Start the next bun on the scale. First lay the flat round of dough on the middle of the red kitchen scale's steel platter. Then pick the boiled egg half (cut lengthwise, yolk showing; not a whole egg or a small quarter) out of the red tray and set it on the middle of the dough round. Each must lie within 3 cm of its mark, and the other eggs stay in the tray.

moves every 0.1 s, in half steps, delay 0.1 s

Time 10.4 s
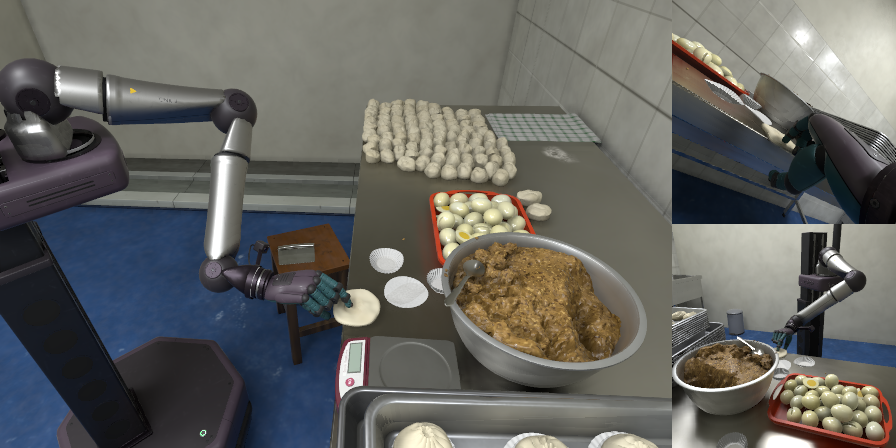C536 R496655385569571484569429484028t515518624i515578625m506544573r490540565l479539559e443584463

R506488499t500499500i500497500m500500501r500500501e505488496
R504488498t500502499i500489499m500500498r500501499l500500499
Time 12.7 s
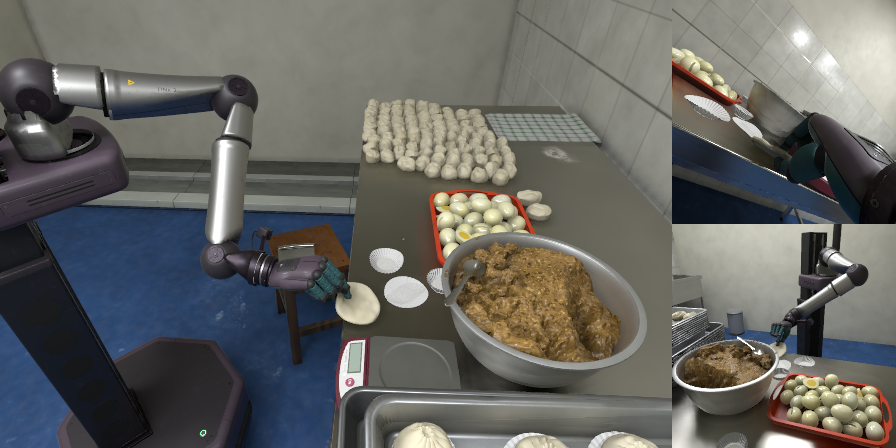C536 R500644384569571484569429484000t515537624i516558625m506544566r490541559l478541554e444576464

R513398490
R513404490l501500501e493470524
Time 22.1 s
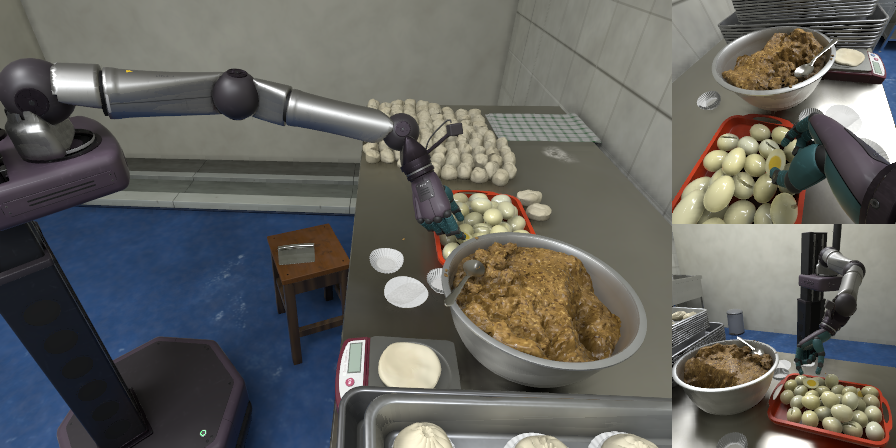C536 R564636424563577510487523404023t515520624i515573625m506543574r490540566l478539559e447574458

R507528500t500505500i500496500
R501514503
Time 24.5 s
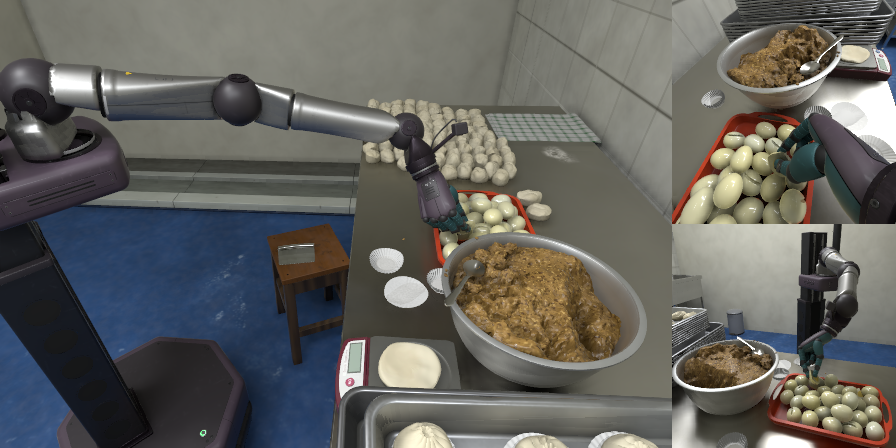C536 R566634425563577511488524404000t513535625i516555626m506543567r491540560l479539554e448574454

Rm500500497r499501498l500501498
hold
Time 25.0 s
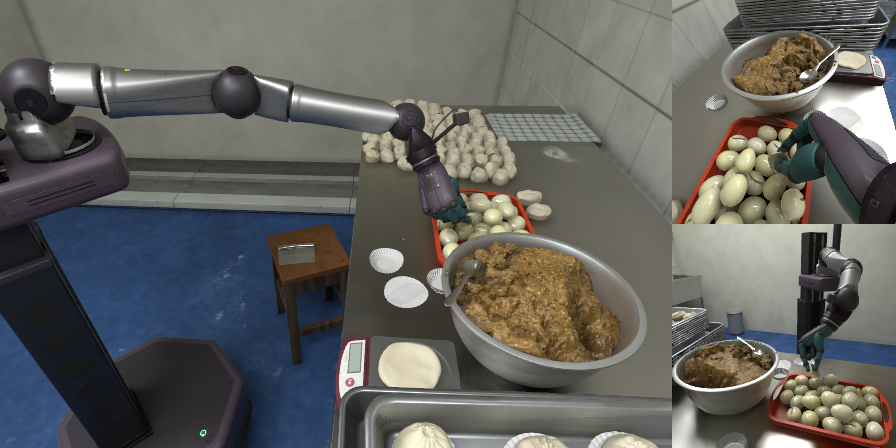C536 R566630425563577511487524404000t513535624i516555626m506545563r490541557l479541551e448571456

Rr500501499l500501499
Rr500501499
Rr500502499
R496496500
hold
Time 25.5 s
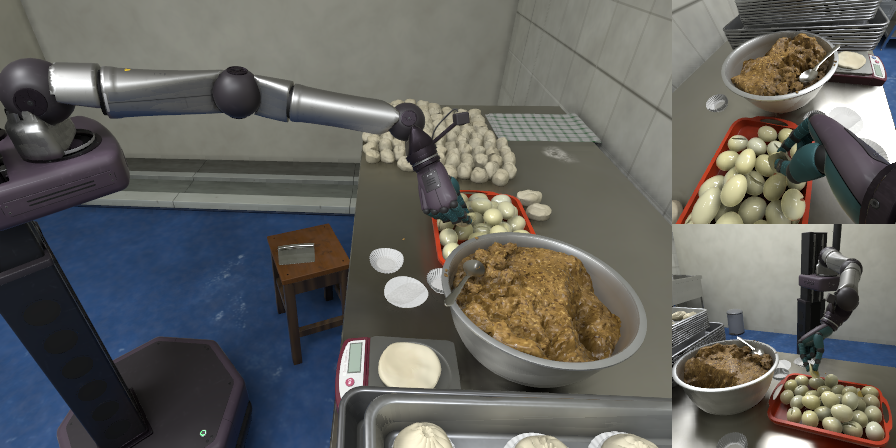C536 R566630425563577511487524404000t513535624i516555626m506545563r490543556l478541551e448571456

hold
hold
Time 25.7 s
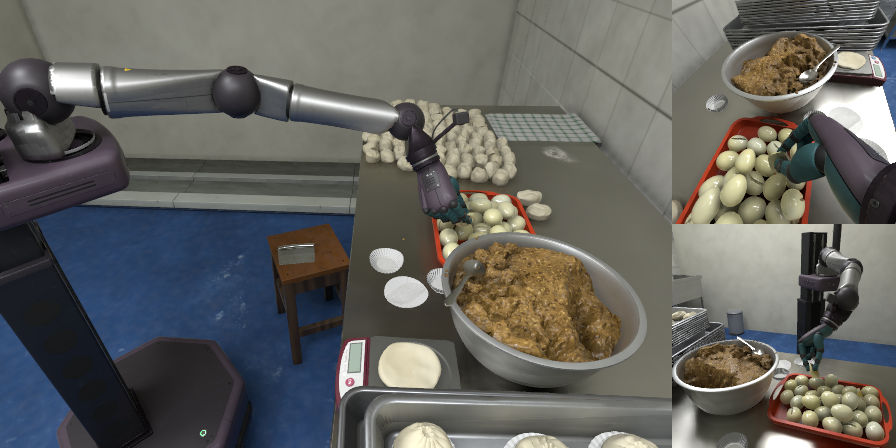C536 R566629425563577511487524404000t513535624i516555626m506545563r490543556l478541551e448571457

R481492488i502490497
R461488476502502501500t503509498i502491497r500500501l500500501
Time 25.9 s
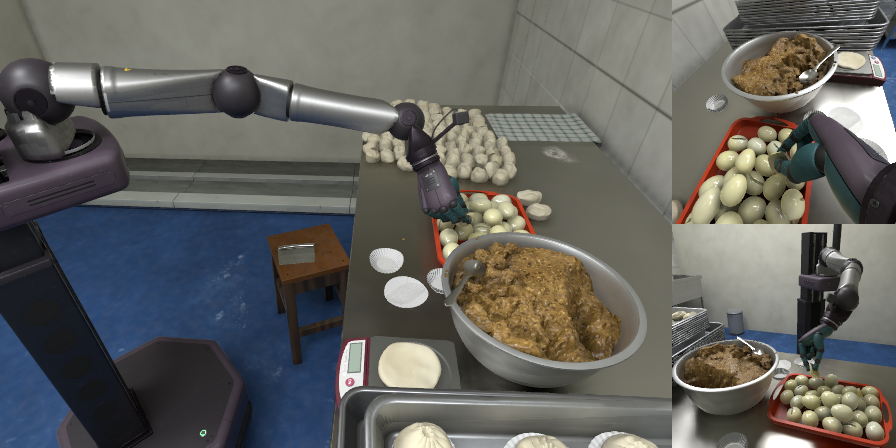C536 R566629425563577511487524404000t513535624i516555626m506545563r490543556l478541551e448571457

R440482463502502504500t503508498i501492497m500500501r500499501
R424478456504502505500m500500502r500499502l501500502
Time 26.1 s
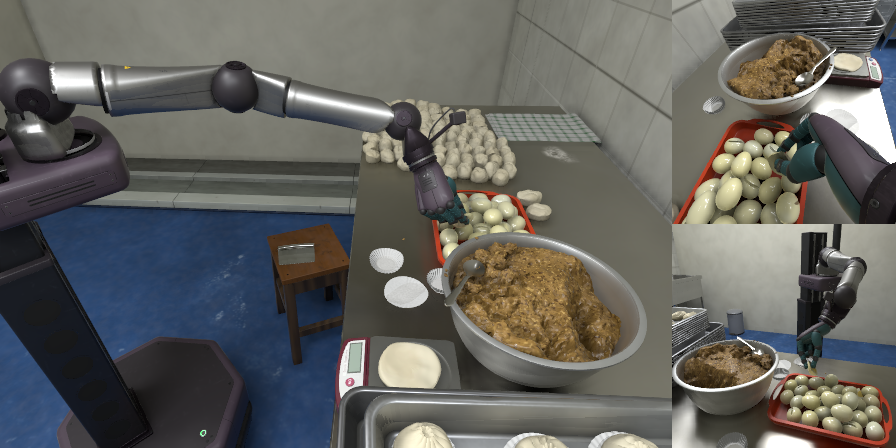C536 R563628423563577511487524404000t513535625i517555626m506545563r490543556l478542551e446570461

R411474446503502507500t502508498i500493498l501499502e473438563
R401472439503502507500i501493498m500500502r500500502
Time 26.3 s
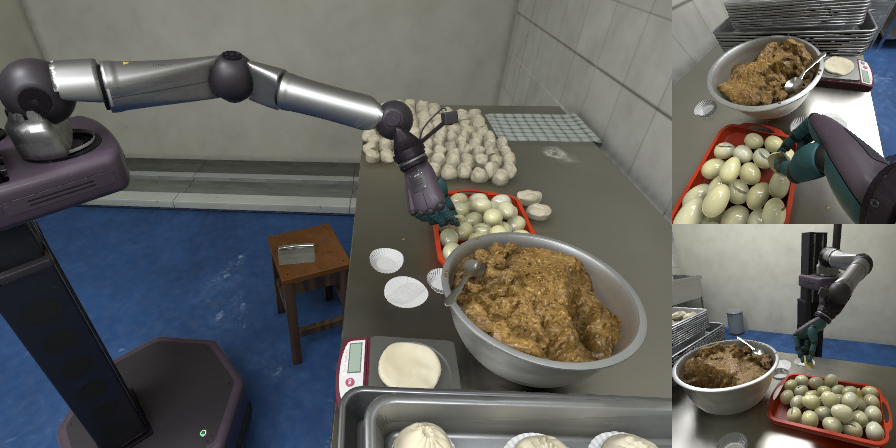C536 R557627419562577512486525404000t513535625i516555626m506545565r490542557l478541552e444566467

R395472438505504508500t502507498
R394474435505504508500m500499502r500499501l500500501
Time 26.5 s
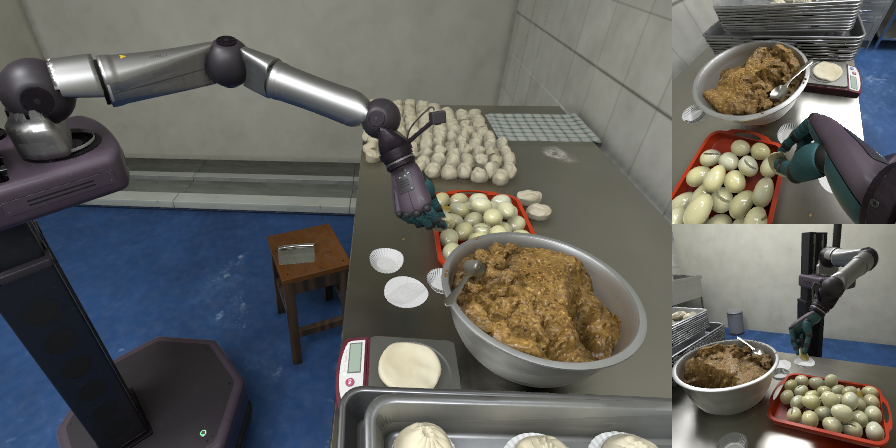C536 R548624414561578512485526405000t513535625i516556626m506545566r490542559l479541553e442560472

R399476428505504508500
R407478419505504508500i501493498
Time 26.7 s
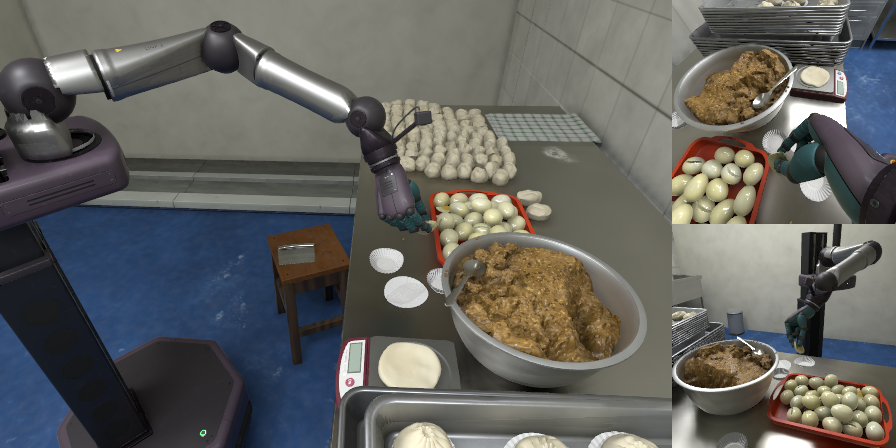C536 R540622408560579513484527405000t513534625i516555626m506544567r490542559l479541554e440553475

R419482406505502508500r500500501
R433486395505502508500
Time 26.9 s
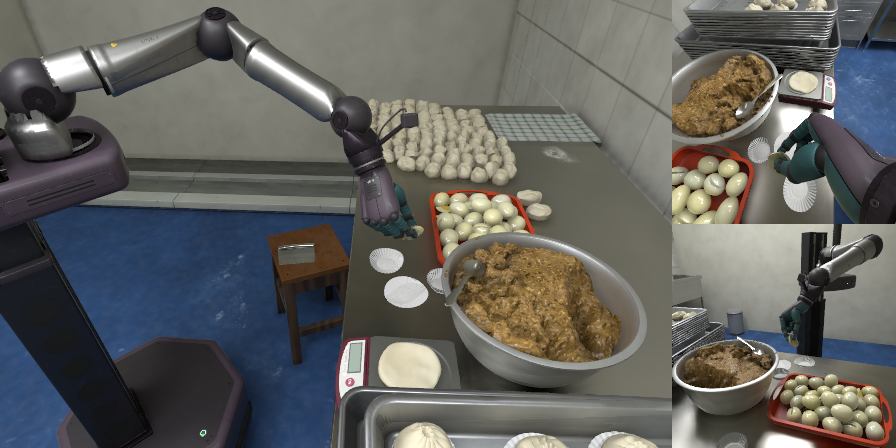C536 R532620402558580513482528406000t513535625i516556626m506544567r490541559l478541554e439547475

R446492385505502508500l500500501
R456494381505504508500m500500501
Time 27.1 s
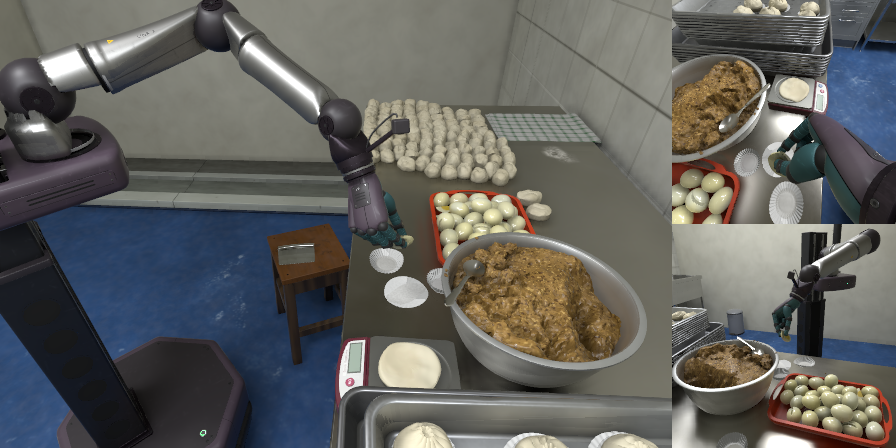C536 R526620393556581514481529406000t513535625i516556626m506544567r490541560l478541554e440542472

R462498378505504508500
R468500377503504507500
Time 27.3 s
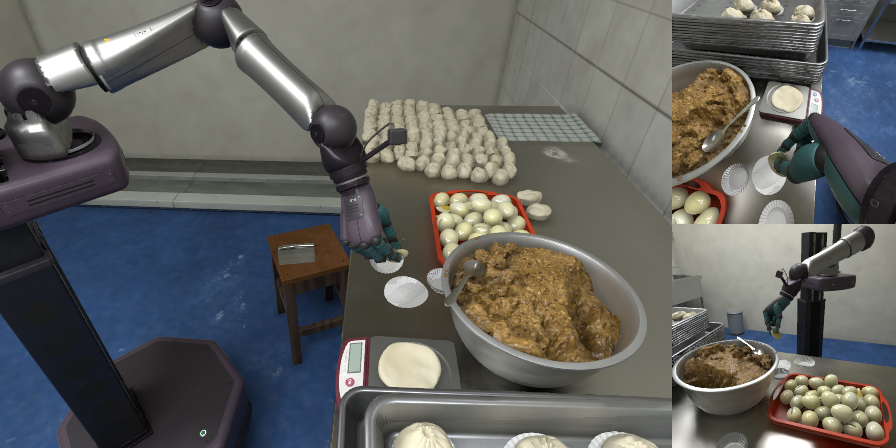C536 R523619382554583515480530407000t513535625i516556626m506544568r490542560l478541555e442539465

R478504379501502506500
R489510381
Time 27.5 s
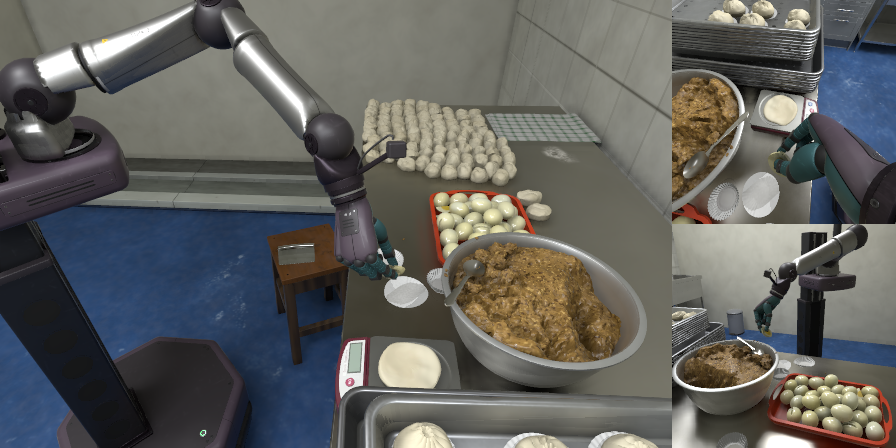C536 R520620372553583515478531407000t513535625i516556626m506544568r490542560l478541555e445538458

R505518388
R518522398
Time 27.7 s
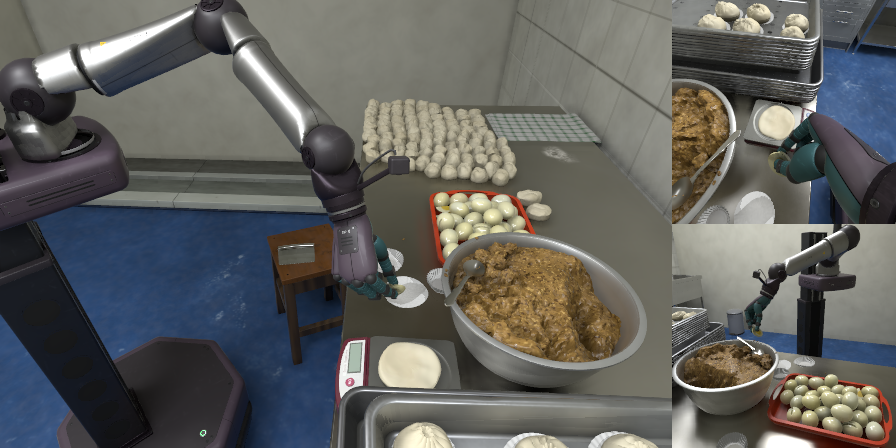C536 R520621362552584515478530407000t513535625i516556626m506544568r490542560l478541555e447538450

R526526412
R527528425
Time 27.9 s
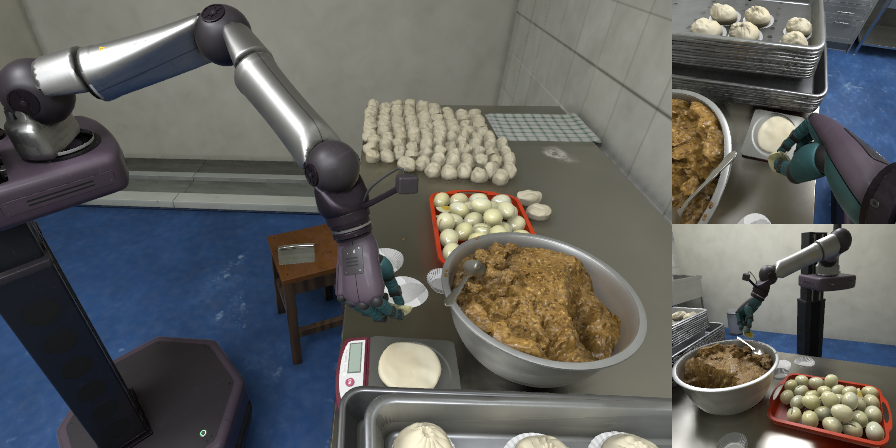C536 R522623353552584515478530407000t513535625i516556626m506544568r490542560l478541555e450541442

R522530441
R517532457501500498500
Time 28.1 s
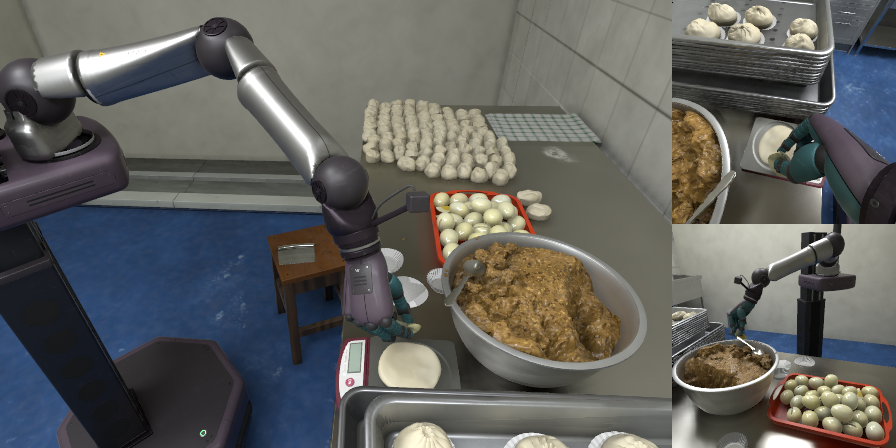C536 R524626347552584515478530407000t513535625i516556626m506544568r490542560l478541555e451545435

R510532473
R503532488
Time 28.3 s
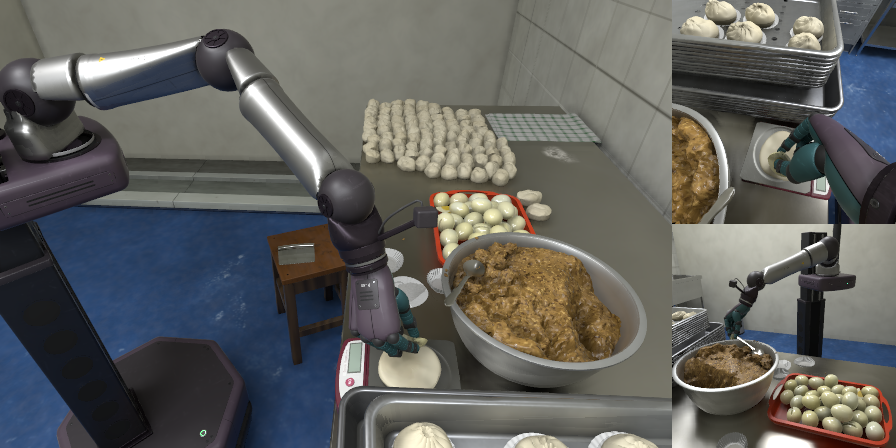C536 R526629344552584515478531407000t513535625i516556626m506544568r490542560l478541555e452549430

R500524493
R495518492
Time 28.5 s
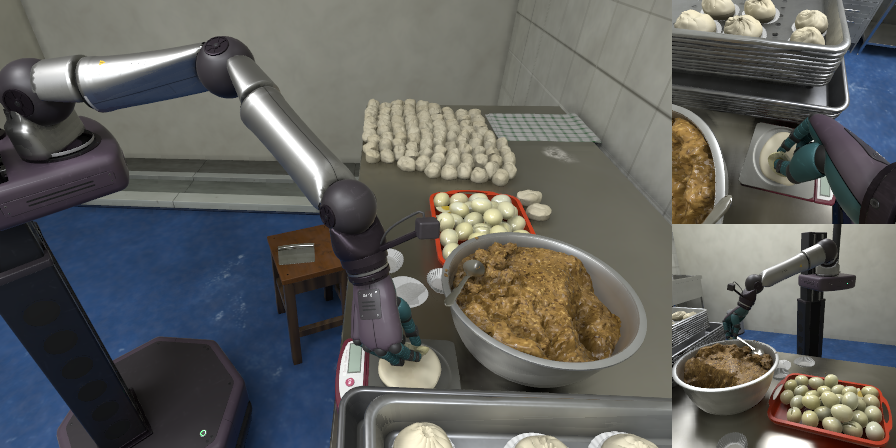C536 R527631343552584516478531408000t513535625i516556626m506544568r490542560l478541555e452551428

R495512490
R495512490
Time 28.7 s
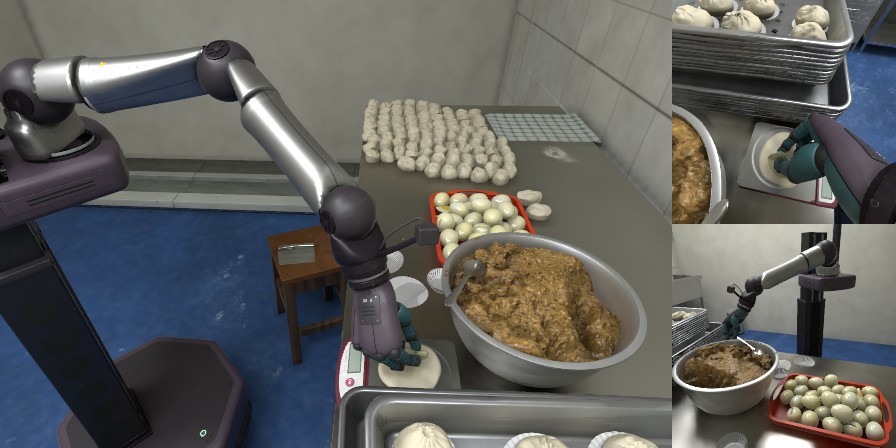C536 R526633342552584516478531408000t514535625i516556626m506544568r490542560l478541555e452552427

R495508492
hold
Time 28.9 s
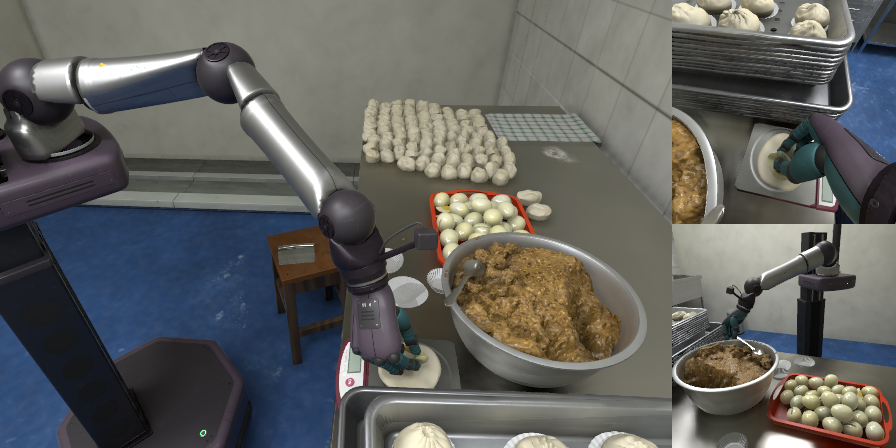C536 R526634341552584516478531408000t514535625i516556626m506544568r490542560l478541555e452553426

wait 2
Ri501493498
Rt501502499i501499499m500500501r500499501l501499501
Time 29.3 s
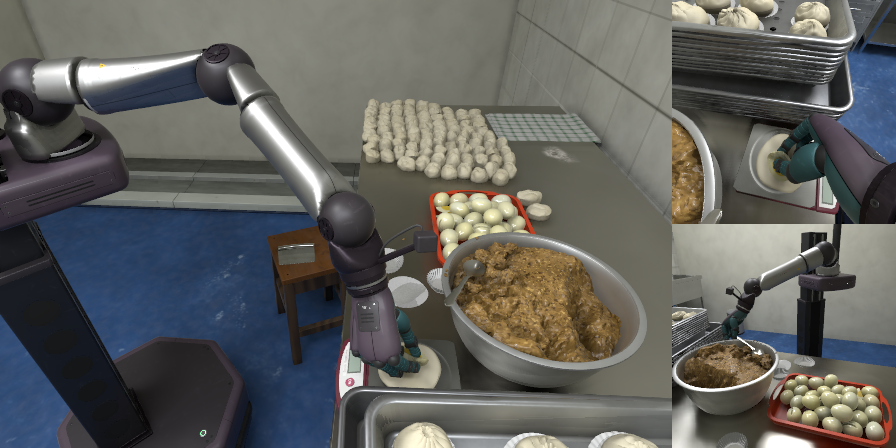C536 R526634341552584516478531408000t514535625i516556626m506544568r490542560l478541555e452553426

Rt500493500i499509500m500500502r500500502l500500502
Rt500487500i499516499m500501504r500500502l500500502
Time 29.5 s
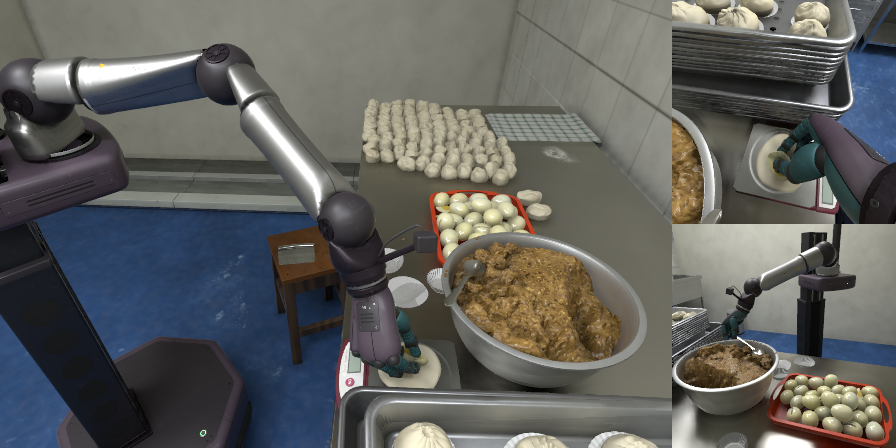C536 R526634341552584516478531408002t515534625i516558627m506544569r490541561l479540555e452553426

Rt500487500i499515499r500500502l500500502
Ri499509499m500500502r500500502l500500502
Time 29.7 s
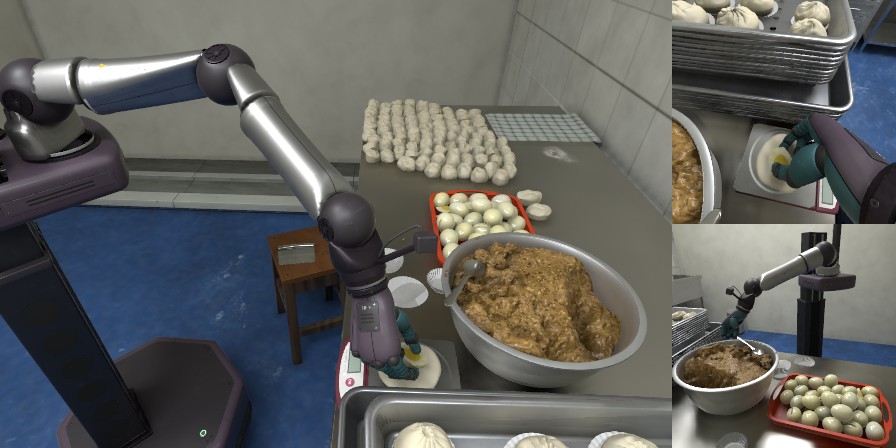C536 R526635341552584516478531408015t515526625i515568626m506544571r490541562l478540557e452553426

Rm500500502
Rt500499500r500500502l500500501
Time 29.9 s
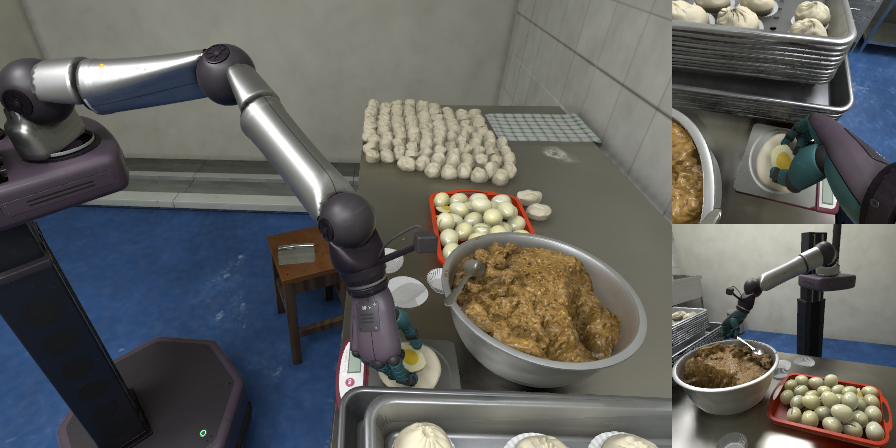C536 R526635341552584516478531408023t515521625i515573625m506544572r490541564l478540558e452553426

R497494501t500498500i500502500m500500501
R493484500m500499501
R486470503t500497500i500503500r500499501l501499501
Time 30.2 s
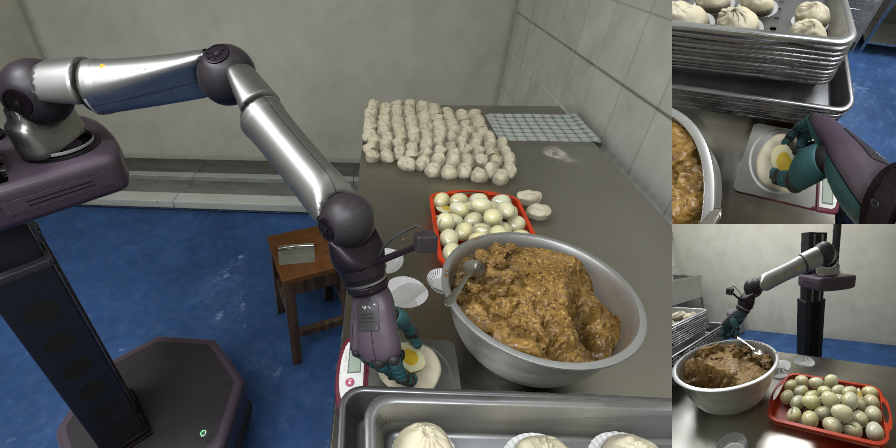C536 R526634341552584516478531408024t515520625i515574625m506544574r490541565l478540559e452553426

R477454507
R468442511t500496500i500504500
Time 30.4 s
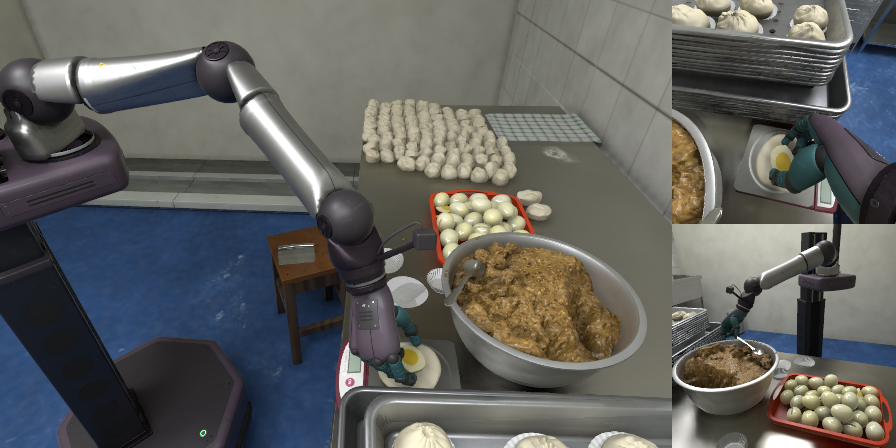C536 R525633341552584515478531408026t515518625i515575625m506543574r490541565l478540559e452552426

R456432518
R447426521t500497500i500503500
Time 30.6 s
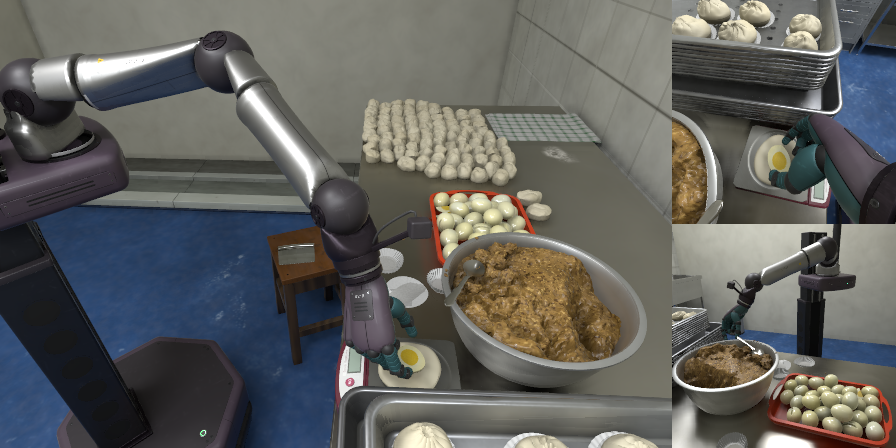C536 R523628341552584515478531408029t515517625i515577625m506543574r490540566l479539560e452548428

R441424527
R437424529
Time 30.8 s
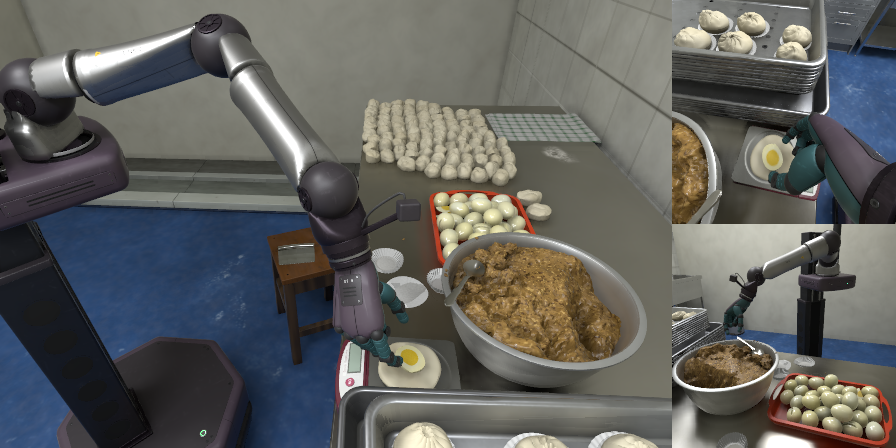C536 R519622343552584515478531408032t515515625i515579625m506543574r490540566l479539560e451541432

R440430529
R444436526
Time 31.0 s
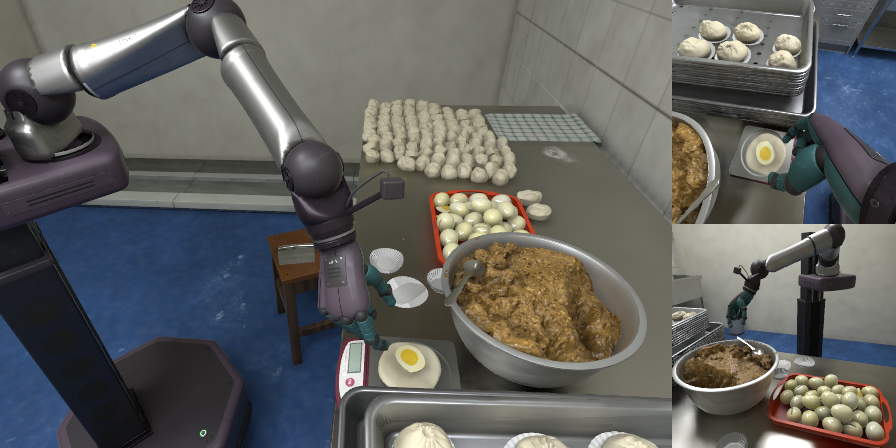C536 R514616345553584515478531408033t515514625i515580625m506543574r490540566l479539560e449534436

R451446522
R459454517
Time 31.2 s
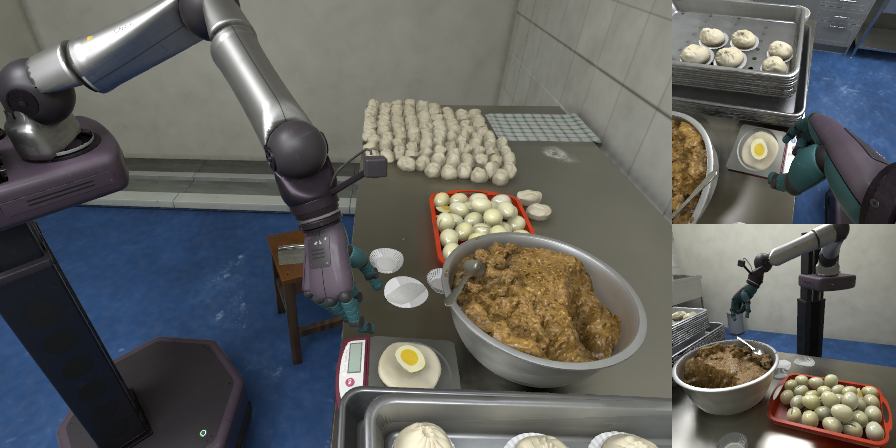C536 R509610348553584515478531408033t515514625i515580625m506543574r490540566l479539560e446529439

R474470512
hold
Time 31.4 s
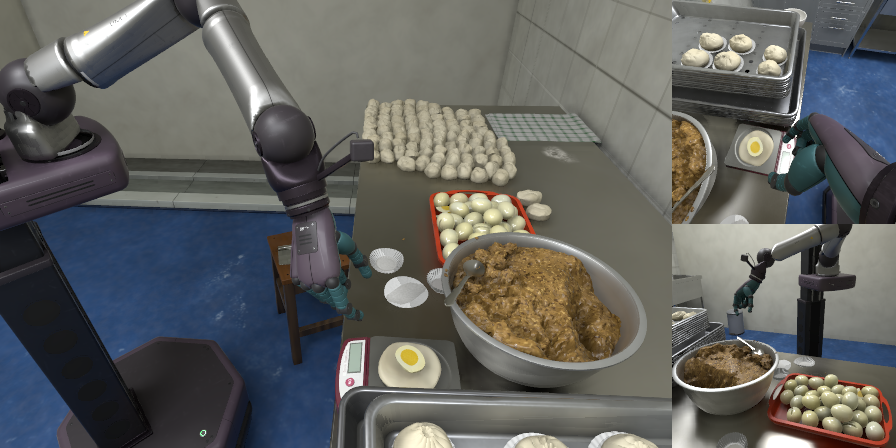C536 R506606349552584515478531408033t515514625i515580625m506543574r490540566l479539560e444524442

hold
R496498500
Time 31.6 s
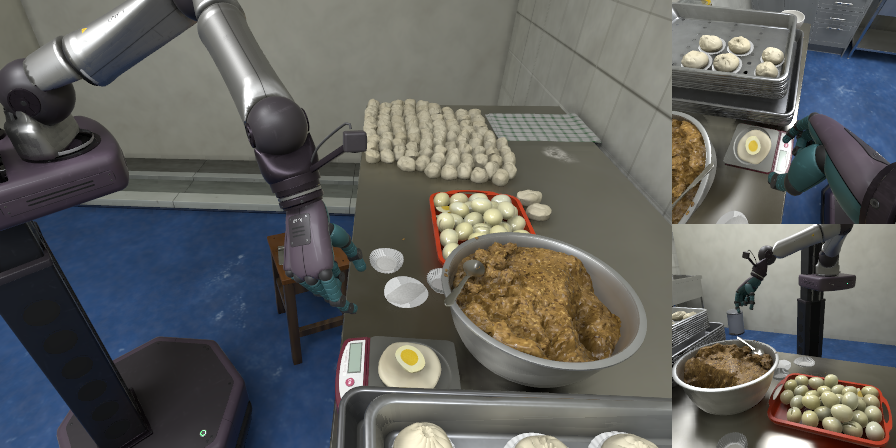C536 R504605350552584515478531408033t515514625i515580625m506543574r490540566l479539560e443523443

hold
hold
hold
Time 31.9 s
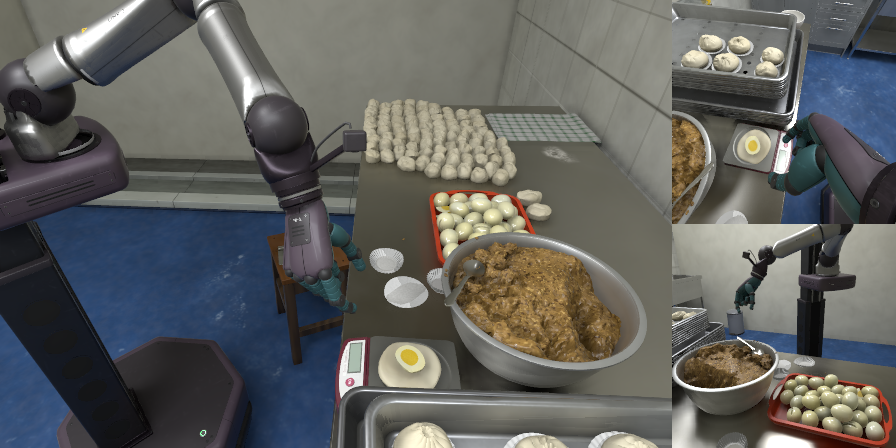C536 R504605350552584516478531408033t515514625i515580625m506543574r490540566l479539560e443523443

hold
hold
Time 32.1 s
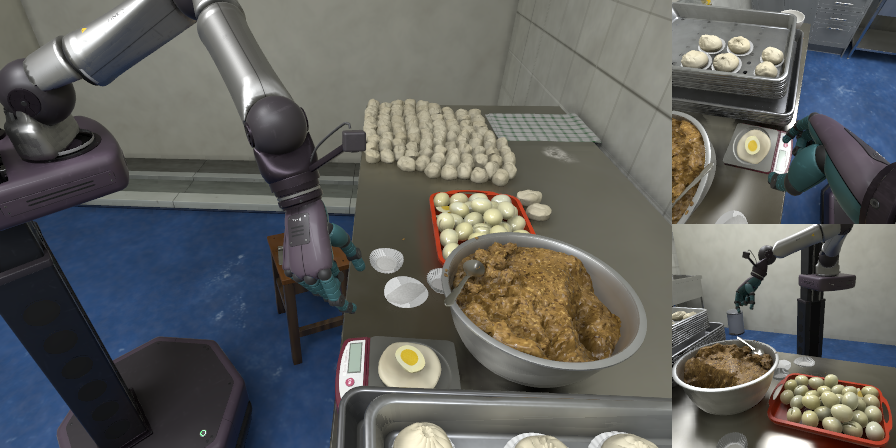C536 R504605350552584516478531408033t515514625i515580625m506543574r490540566l479539560e443523443

hold
hold
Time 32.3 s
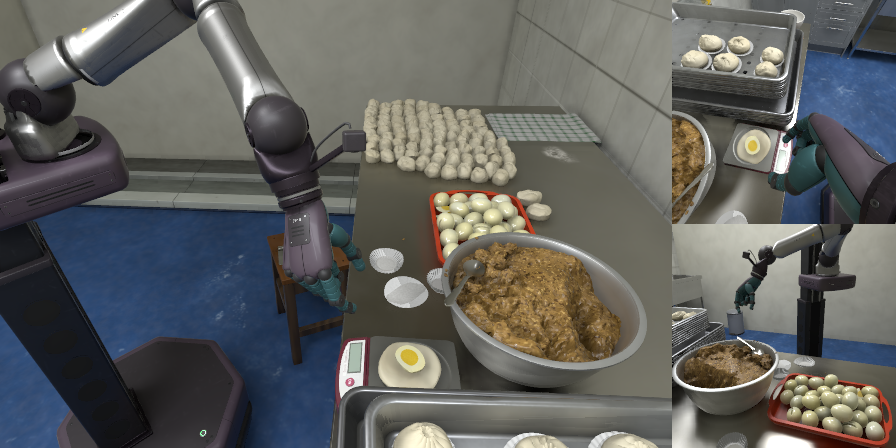C536 R504605350552584516478531408033t515514625i515580625m506543574r490540566l479539560e443523443

hold
hold
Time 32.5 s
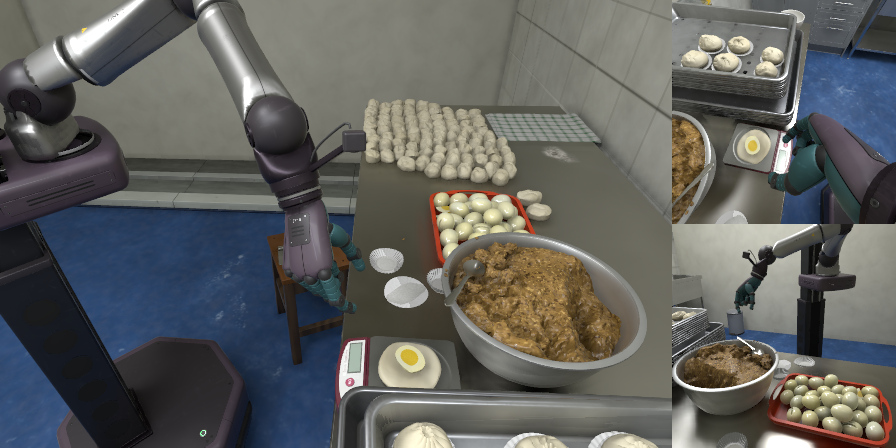C536 R504605350552584516478531408033t515514625i515580625m506543574r490540566l479539560e443523443

hold
hold
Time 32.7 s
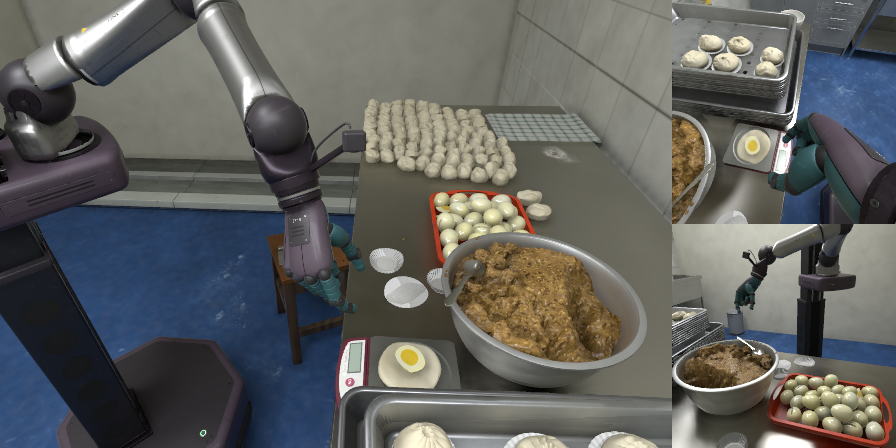C536 R504605350552584516478531408033t515514625i515580625m506543574r490540566l479539560e443523443

done
